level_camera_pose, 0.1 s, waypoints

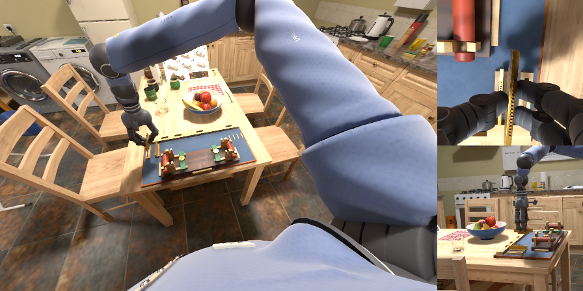R -344 514 475, -6 100 -1, -96 -6 -26, 2, tips 0 -12 177, 15 13 178, -15 12 178. Base. Camera 670, 0 76 65, 100 0 0
R414628369494600499404494474002t500500500i500500500m500500500 B500500500

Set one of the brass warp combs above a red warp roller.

R421627365495600498403495474000t500512495i500492497m500490497
